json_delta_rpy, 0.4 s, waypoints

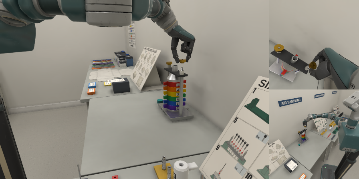R 578 -370 271, 0 0 -100, 89 -45 0, 13, tips 15 28 124, 15 66 125, 6 45 63, -10 42 56, -22 42 51. Base. Camera -11 -833 388, 56 77 -31, 80 -60 -5

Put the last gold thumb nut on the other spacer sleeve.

{"arm": {"position": {"x": -0.8, "y": -0.5, "z": -2.3}, "rotation": {"roll": 0.0, "pitch": -0.1, "yaw": -0.2}, "grip": 0.00, "thumb": {"thumb_x": 2.2, "thumb_y": 15.4, "thumb_z": -4.0}, "index": {"index_x": 2.1, "index_y": -14.8, "index_z": -4.1}, "middle": {"middle_x": 0.0, "middle_y": 0.0, "middle_z": -0.1}, "ring": {"ring_x": -0.2, "ring_y": 0.3, "ring_z": -0.3}, "little": {"little_x": 0.6, "little_y": -0.8, "little_z": 0.2}}, "base": {"forward": 0.0, "left": -0.1, "turn_left": 0.0}}
